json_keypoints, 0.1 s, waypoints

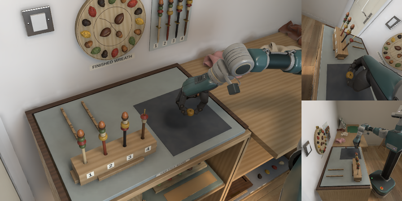R 412 -237 144, -1 0 -100, 91 42 0, 19, tips 15 31 124, 24 64 125, 6 64 125, -10 42 56, -22 42 51. Base. Camera 224 427 785, 33 -66 -67, -87 -49 5
{"arm": {"points": [413.1, -237.5, 263.7, 394.9, -245.3, 143.8, 430.0, -229.1, 143.6], "thumb": [15.3, 30.5, 123.7], "index": [23.5, 64.4, 125.4], "middle": [6.5, 63.8, 124.9], "ring": [-10.4, 42.3, 56.4], "little": [-21.7, 41.6, 51.2]}, "base": [0.0, 0.0, 0.000]}

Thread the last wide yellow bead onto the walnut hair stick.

{"arm": {"points": [495.1, -147.5, 338.6, 482.7, -150.5, 218.7, 506.1, -143.5, 218.6], "thumb": [16.0, 41.2, 121.3], "index": [22.8, 59.1, 123.2], "middle": [6.3, 58.6, 123.1], "ring": [-9.8, 41.7, 57.0], "little": [-20.9, 40.7, 51.6]}, "base": [-0.1, 0.3, 0.000]}
